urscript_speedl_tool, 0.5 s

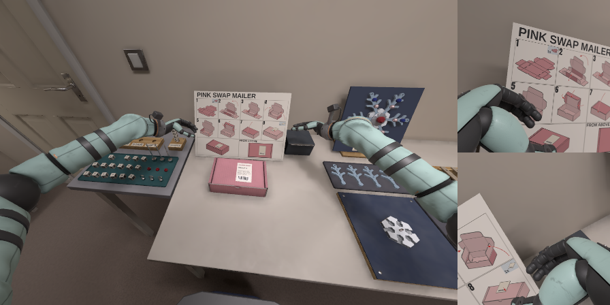R 261 365 507, -84 38 38, 51 36 78, 33, tips 12 17 105, 17 62 105, 3 62 105. L -147 366 489, 85 53 -5, 0 -10 -99, 33, tips 13 -17 104, 18 -62 105, 4 -62 105. Base. Camera 542, -1 70 71, 100 2 0

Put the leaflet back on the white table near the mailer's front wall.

speedl(in_tool([0.000, 0.000, 0.000, 0.00, 0.00, 0.00]), a=5) # right
rq_move(153) # right
set_thumb([0.000, 0.000, 0.000]) # right
set_index([0.000, 0.000, 0.000]) # right
set_middle([0.000, 0.000, 0.000]) # right
speedl(in_tool([-0.014, -0.088, -0.044, 0.28, 0.32, -0.57]), a=5) # left
rq_move(153) # left
set_thumb([0.000, 0.000, 0.000]) # left
set_index([0.000, 0.000, 0.000]) # left
set_middle([0.000, 0.000, 0.000]) # left
set_base([0.000, 0.000, 0.000])
